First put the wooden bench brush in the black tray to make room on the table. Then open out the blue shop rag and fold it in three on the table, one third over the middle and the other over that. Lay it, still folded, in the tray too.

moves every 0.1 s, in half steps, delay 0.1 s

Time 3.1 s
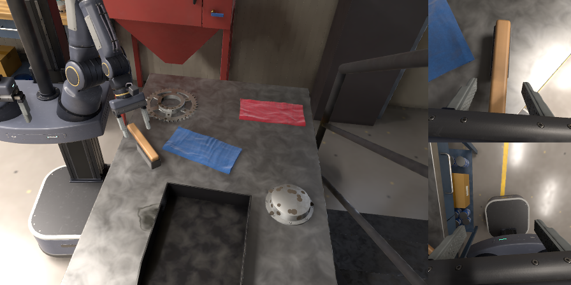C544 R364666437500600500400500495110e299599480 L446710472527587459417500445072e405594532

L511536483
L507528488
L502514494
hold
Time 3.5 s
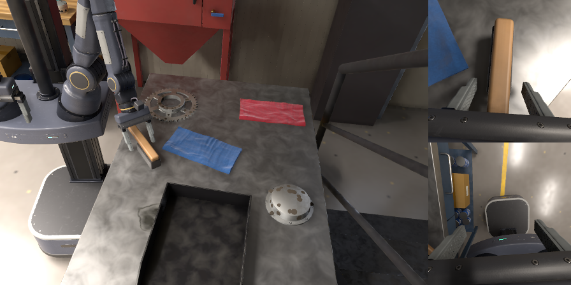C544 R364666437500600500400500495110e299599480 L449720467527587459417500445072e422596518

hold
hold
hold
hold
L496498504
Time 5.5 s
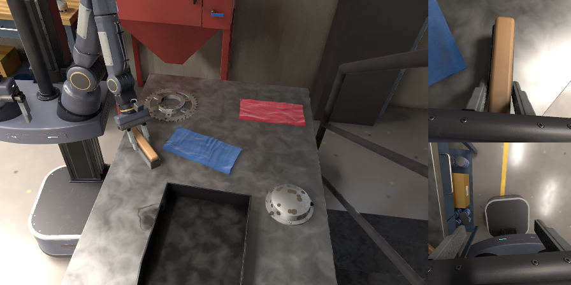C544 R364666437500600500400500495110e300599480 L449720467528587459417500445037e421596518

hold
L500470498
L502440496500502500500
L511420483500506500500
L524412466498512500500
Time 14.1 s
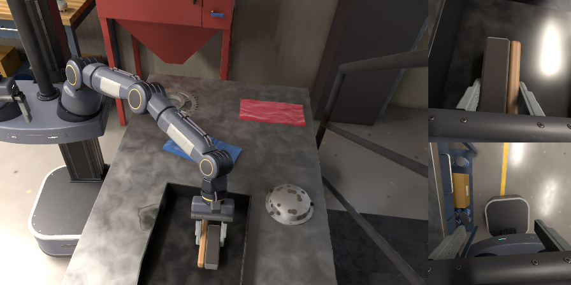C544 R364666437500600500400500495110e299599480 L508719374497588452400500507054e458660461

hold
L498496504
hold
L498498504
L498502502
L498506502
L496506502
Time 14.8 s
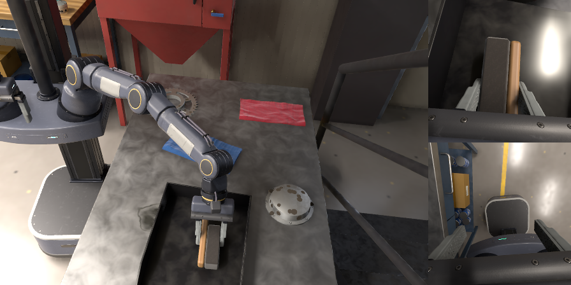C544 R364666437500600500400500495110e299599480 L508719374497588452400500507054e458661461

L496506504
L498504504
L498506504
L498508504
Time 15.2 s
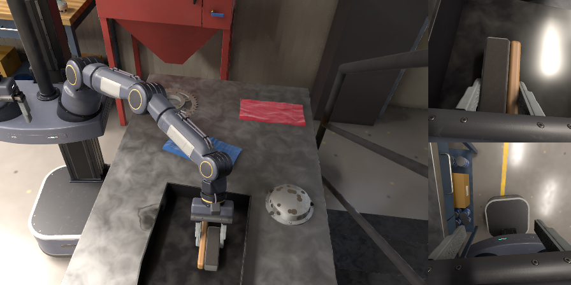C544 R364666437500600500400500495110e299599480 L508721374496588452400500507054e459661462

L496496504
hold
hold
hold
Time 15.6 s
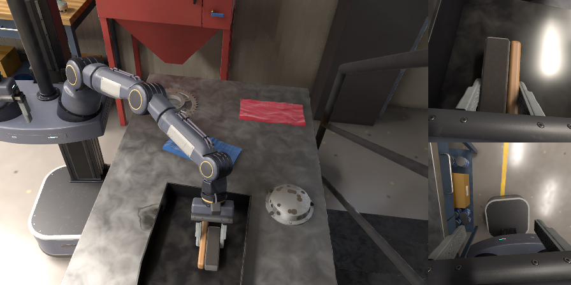C544 R364666437500600500400500495110e299599480 L508721374497588452400500507054e458661461

hold
hold
L498498504500500500518
hold
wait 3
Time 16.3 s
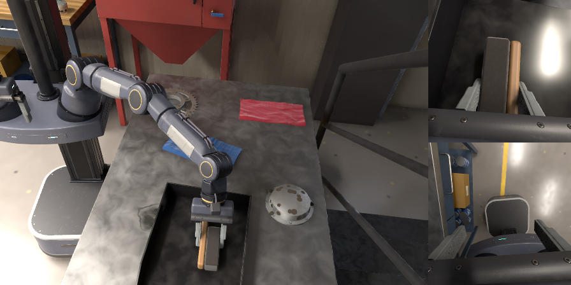C544 R364666437500600500400500495110e299599480 L508721374496588452400500507059e459661462

hold
hold
hold
L497470514
L498440528
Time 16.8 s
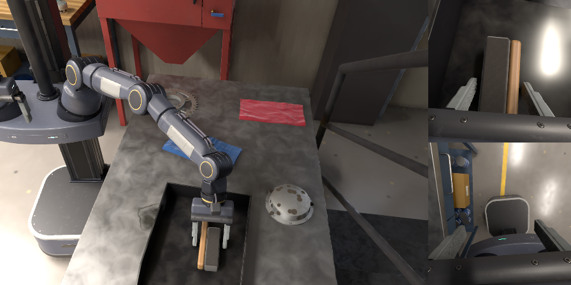C544 R364666437500600500400500495110e299599480 L508720375496588452400500507072e459661461

L499418542502496500500
L498412550504492502500
L500414562506484504500
L499424572510478505500
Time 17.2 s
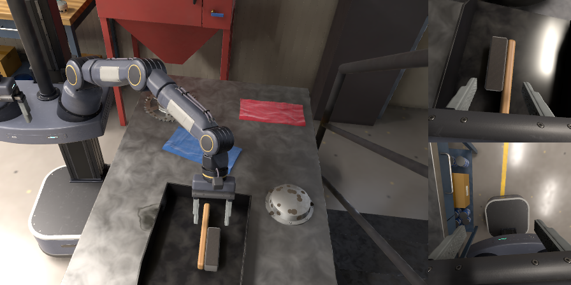C544 R364666437500600500400500495110e299599480 L509703384498589454400499502072e459645469

L496428584512472507500
L494436590512468507500
L489456597514468507500
L485474603513468509500
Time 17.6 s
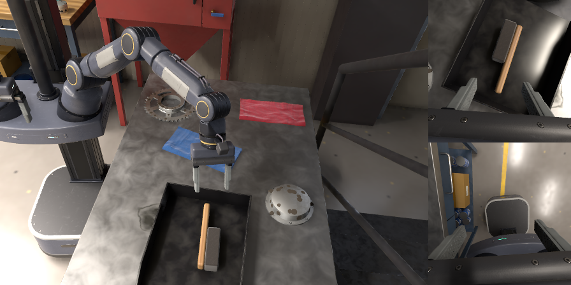C544 R364666437500600500400500495110e299599480 L508689402503592461402495480072e454627481

L480488607513468509500
L478494607514470507500
L476498609514470507500
L476498609513468509500
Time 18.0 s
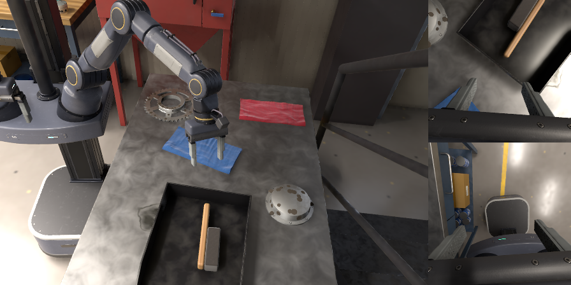C544 R364666437500600500400500495110e299599480 L504687425506596471410493457072e447613493

L478496609513468509500
L478496607514470507500
L476498609514470507500
L476498609514468507500
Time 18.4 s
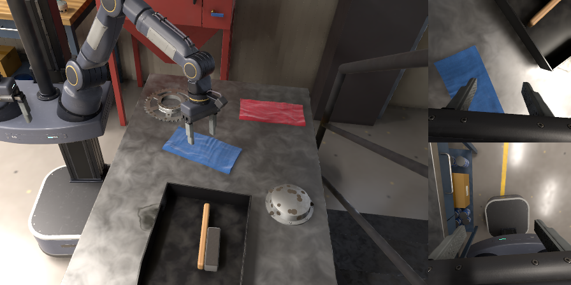C544 R364666437500600500400500495110e299599480 L500687449506598482424493436072e439605504

L476496609514468507500
L474496606511470509500
L476496607511470509500
L477496605514470507500
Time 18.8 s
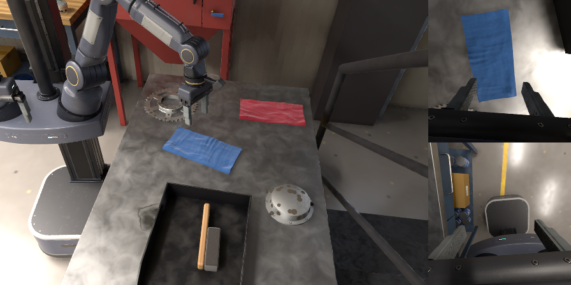C544 R364666437500600500400500495110e299599480 L495686472503600492442496419072e431600513

L480496587512474505500
L484498563508482505500
L491498535504490502500
hold
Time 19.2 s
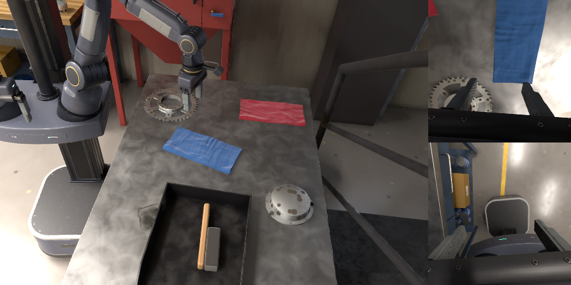C544 R364666437500600500400500495110e299599480 L492686489500600500456500410072e425598518

L498498502
hold
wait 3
L500500500
hold
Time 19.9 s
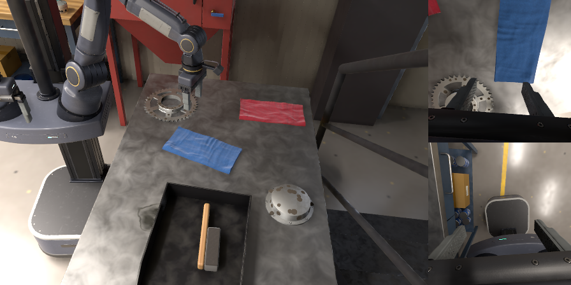C544 R364666437500600500400500495110e299599480 L492686489500600500457500410072e425597518

hold
hold
L510524495500500500460
L527550484500500500460
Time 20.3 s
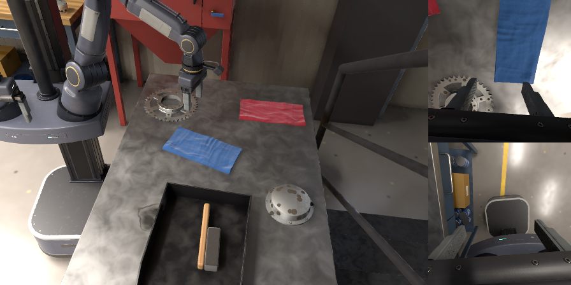C544 R364666437500600500400500495110e299599480 L492687489501600500457500410072e425598518

L542572477500500500460
L548582475500498500463
L544588477
L538586479
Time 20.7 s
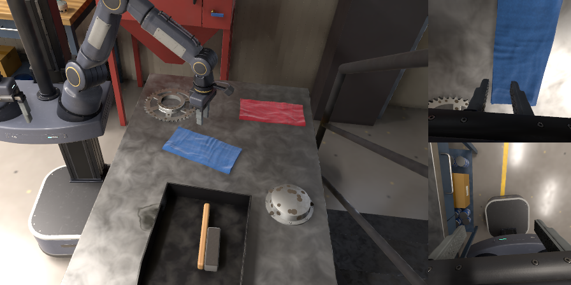C544 R364666437500600500400500495110e299599480 L502704484500600500458500409032e437603509

L523578488
L508562497e535528486
L500542502
L498526502
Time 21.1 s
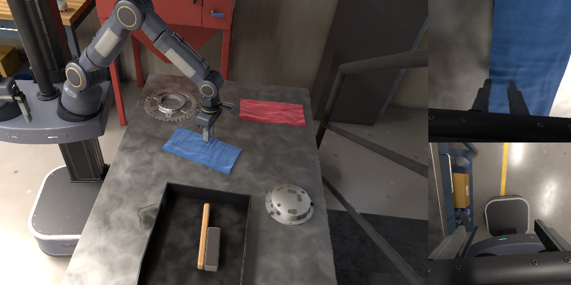C544 R364666437500600500400500495110e299599480 L506720481500600500458500409025e448612501

L498510502
L498502502
L498498502
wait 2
L498500502
L498502502
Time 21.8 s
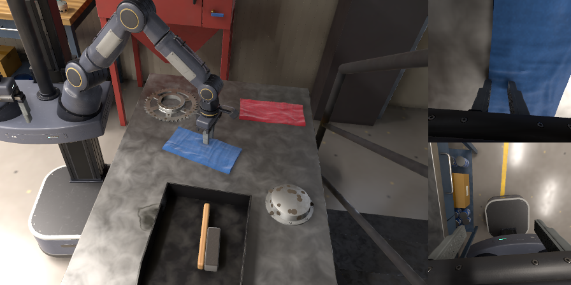C544 R364666437500600500400500495110e299599480 L506722481500600500458500409025e450613501

L498504502
hold
L498500502
hold
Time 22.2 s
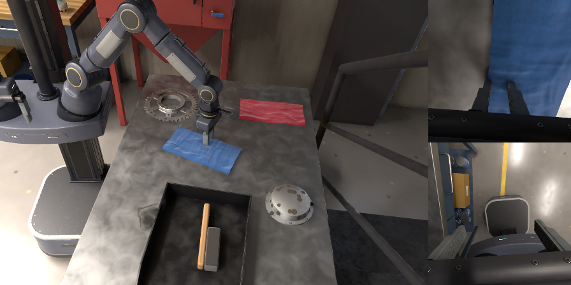C544 R364666437500600500400500495110e299599480 L506723481500600500458500409025e450613501

hold
L508500507500506500500
L521502514500518500500
L533502522500526500500
L538502525500532500500
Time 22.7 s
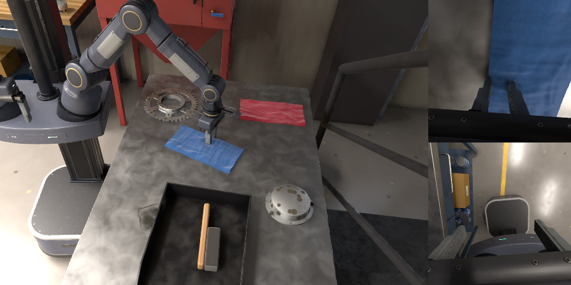C544 R364666437500600500400500495110e299599480 L510724483500600500450500414025e451615501

L538502525500532500500
L533504522500528500500
L523504516500520500500
L511504509
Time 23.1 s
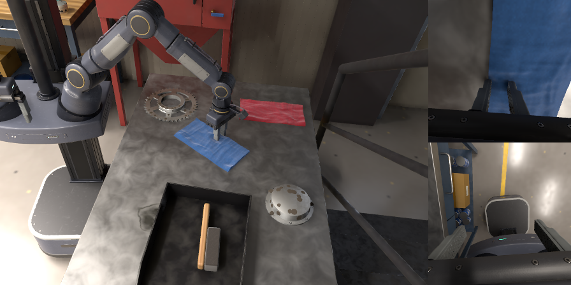C544 R364666437500600500400500495110e299599480 L518724488500600500431500427025e456619503

hold
hold
L496504502500502500490
L496504502500502500490
L498504502500500500490
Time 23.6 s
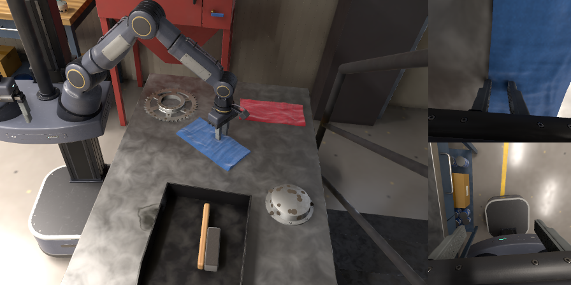C544 R364666437500600500400500495110e299599480 L519724488500600501430501428024e457619503

L496504502498500500491
L496504500498500502492
L496504500500500502492
L496504502500500500492
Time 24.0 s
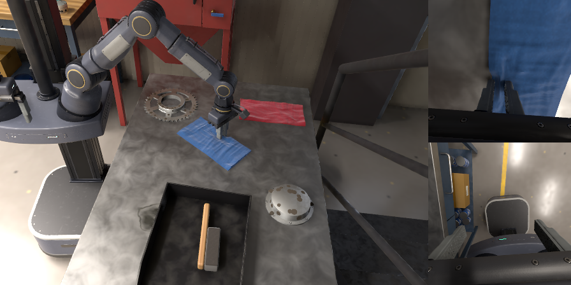C544 R364666437500600500400500495110e299599480 L519724488500600500431500428016e457619503

L496504502500500500493
hold
hold
L496504500500500500495
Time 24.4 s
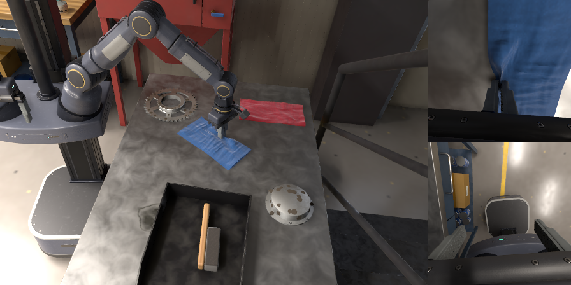C544 R364666437500600500400500495110e299599480 L519724488501600500431501428004e457619503

hold
hold
hold
L498492502509500493500
L496488502517500485500
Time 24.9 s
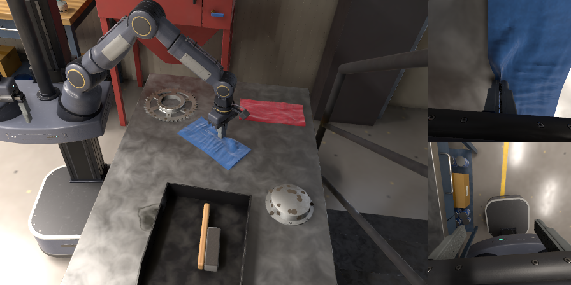C544 R364666437500600500400500495110e299599480 L519723488501600501431502428002e456619503

L494482500524500478500
L496478500526500474500
L496480500526500474500
L496484500528500476500
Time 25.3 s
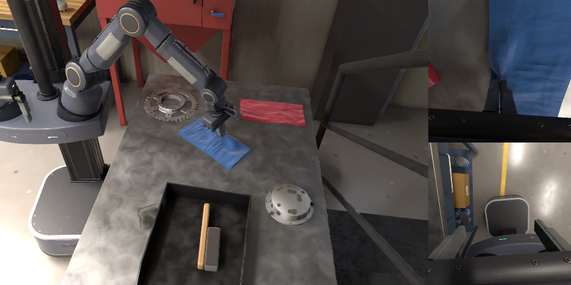C544 R364666437500600500400500495110e299599480 L518720488518597519433526430002e450615498

L496486500528500474500
L494488498528500474500
L494488496528500474500
L494486496528500474500
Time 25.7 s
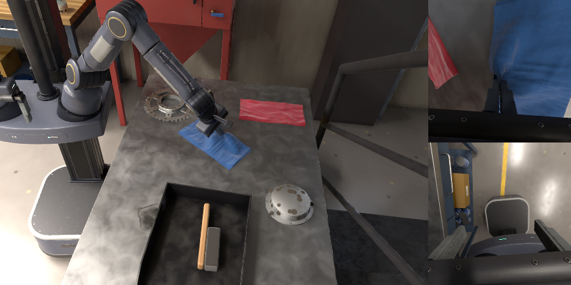C544 R364666437500600500400500495110e299599480 L518717487536585538441552439002e445613489

L492486495526500474500
L488486495526500474500
L487486491528500474500
L483488487528498474500
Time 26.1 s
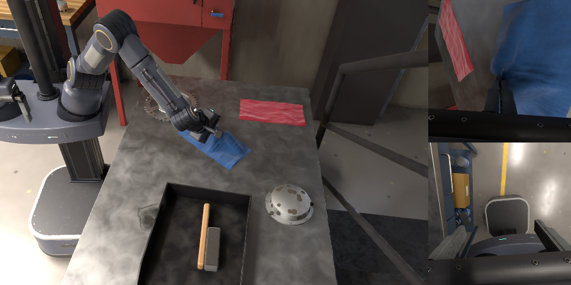C544 R364666437500600500400500495110e299599480 L516715485551568553453574452002e439616477

L476486476526498474500
L468484470524500478500
L462486465515500487500
L462490465506500494500
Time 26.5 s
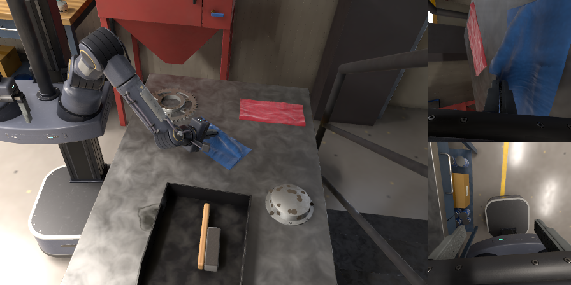C544 R364666437500600500400500495110e299599480 L510712479561547564467588467002e431622463

L475492480
L490496493
hold
hold
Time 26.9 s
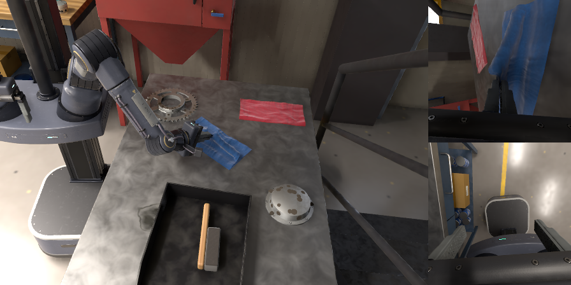C544 R364666437500600500400500495110e299599480 L506711475562545564469589468002e428622460

hold
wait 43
L479496482
L460494463498500500500
L448492448494500506500
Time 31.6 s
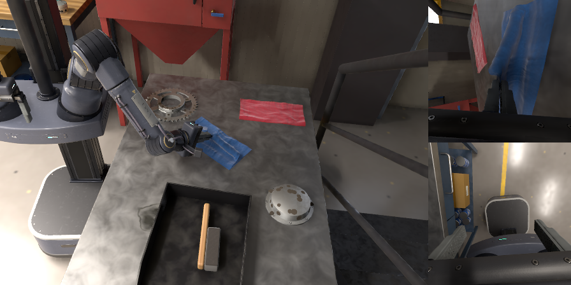C544 R364666437500600500400500495110e299599480 L504711472562545564468589468002e426622460

L444492444487500513500
L449494450481500519500
L457498461477500520500
L468500472479498521500
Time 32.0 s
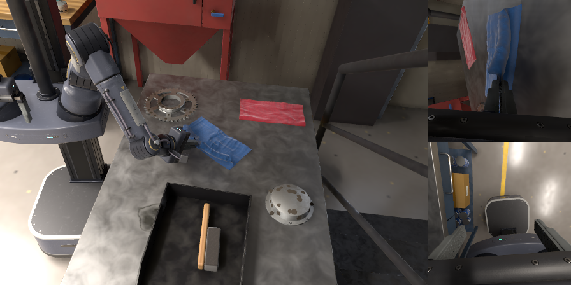C544 R364666437500600500400500495110e299599480 L494710462558556559461583460002e423617463

L475500478483500517500
L487500489491500509500
L494498498
hold
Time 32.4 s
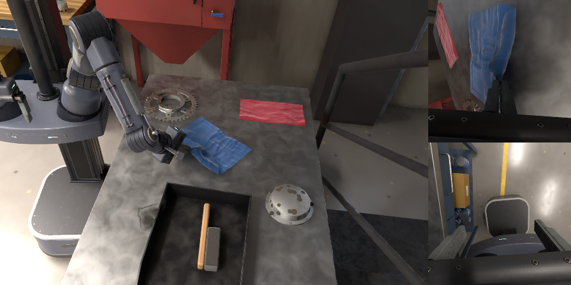C544 R364666437500600500400500495110e299599480 L489710457550569552452572450002e425613469

hold
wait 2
L498498504
hold
L498498504498500500500
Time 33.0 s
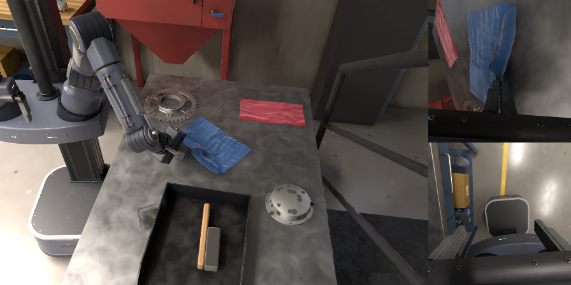C544 R364666437500600500400500495110e299599480 L489710457550569552452572450002e425613469

hold
hold
hold
L489506489491500507500
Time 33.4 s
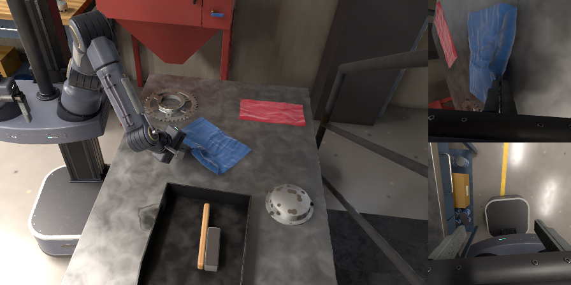C544 R364666437500600500400500495110e299599480 L489710457550570552452572450002e425613469

L477516478483500517500
L472524474476500522500
L470532470472500524500
L472534474474500522500
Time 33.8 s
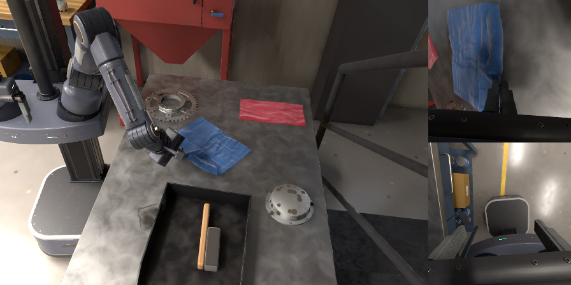C544 R364666437500600500400500495110e299599480 L484715452540582542443558441002e427612472

L477532478481500519500
L485518489489500511500
L494504498
hold
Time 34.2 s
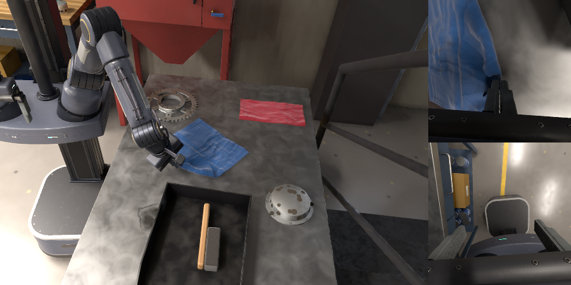C544 R364666437500600500400500495110e299599480 L480720448530590532438544435002e430612475

hold
hold
L498498502500500500524
hold
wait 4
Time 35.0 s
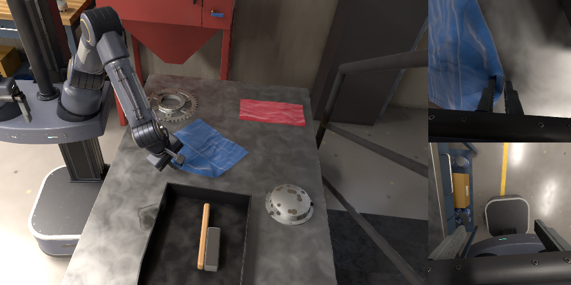C544 R364666437500600500400500495110e299599480 L480720448530590532437544435026e430612475

hold
hold
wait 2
L492470499498498502500
L488438499494496504500
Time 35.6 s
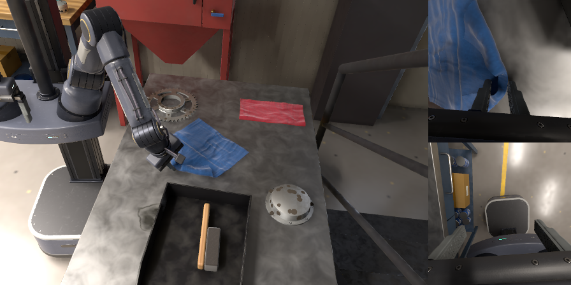C544 R364666437500600500400500495110e299599480 L480720448530590532438543435026e431612475

L489424513485490509500
L494428530479484515500
L499434536475480518500
L501438536475480518500
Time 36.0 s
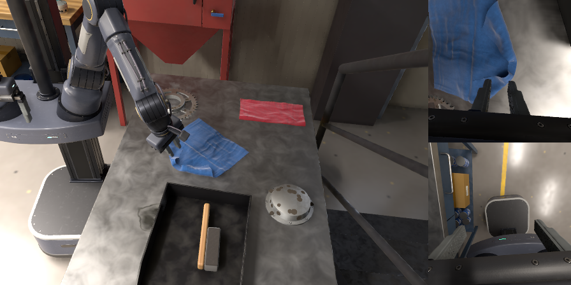C544 R364666437500600500400500495110e299599480 L479703453517596520442526423026e430603494

L503438538475480518500
L503442538475480516500
L502452532481484515500
L500464522485488511500
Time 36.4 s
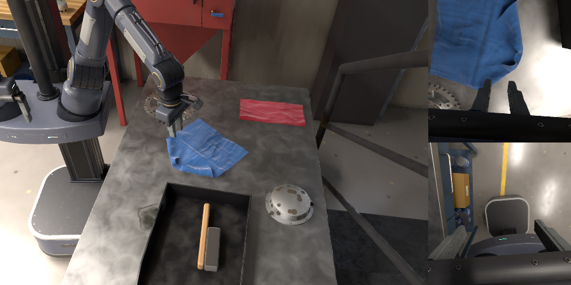C544 R364666437500600500400500495110e299599480 L480692459504600505451506413026e429599507

L499480512492494505500
hold
hold
L498498502
L502500500500498500497
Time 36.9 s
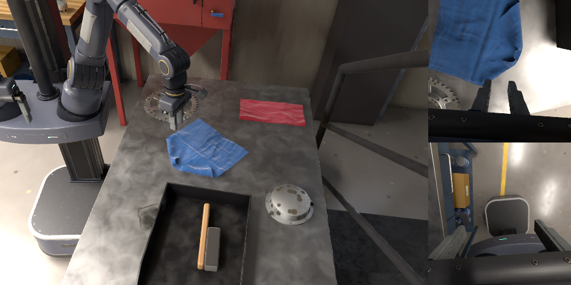C544 R364666437500600500400500495110e300599480 L480688461500600500454500411026e428598511

L517516491500494500500
L536536478500488500500
L552550468500484500500
L565558462500480500500
